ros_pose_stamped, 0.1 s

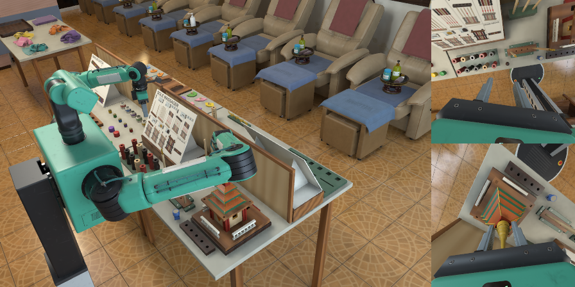R 580 -103 1102, 0 0 -100, -72 69 0, 38. L 445 363 1277, 0 0 -100, -29 -96 0, 46. Base. Camera -96 -1175 2166, 42 71 -57, 83 -55 -7
right_pose: {position: {x: 0.5796, y: -0.1035, z: 1.1025}, orientation: {x: 0.392, y: -0.920, z: 0.000, w: 0.001}}
right_gripper: {position: 0.0382}
left_pose: {position: {x: 0.4452, y: 0.3625, z: 1.2770}, orientation: {x: -0.989, y: 0.146, z: 0.001, w: 0.001}}
left_gripper: {position: 0.0460}
base: {forward: 0.0000, left: 0.0000, turn_left: 0.000}

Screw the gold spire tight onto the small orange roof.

right_pose: {position: {x: 0.5789, y: -0.1037, z: 1.1021}, orientation: {x: 0.585, y: -0.811, z: 0.001, w: 0.002}}
left_pose: {position: {x: 0.4452, y: 0.3624, z: 1.2772}, orientation: {x: -0.989, y: 0.146, z: 0.001, w: 0.001}}
